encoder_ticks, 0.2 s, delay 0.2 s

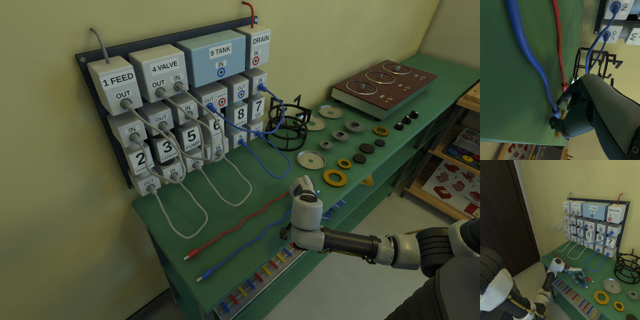R joints 4 8 84 -53 -89 29, 336 -442 813, -56 -55 -62, 70 -71 0, 12, tips 15 28 124, 15 66 125, 7 44 74, -10 40 66, -21 39 59. Torso joints 374. Base. Camera 436 169 1481, 17 -72 -67, -97 -24 1
2092,2135,3003,1443,1035,2374,12,15,28,124,15,66,125,7,44,74,-10,40,66,-21,39,59,374,0,0,2048

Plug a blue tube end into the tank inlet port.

2090,2135,3005,1444,1035,2374,7,15,33,124,15,62,125,7,44,74,-10,41,65,-22,39,59,374,0,0,2048
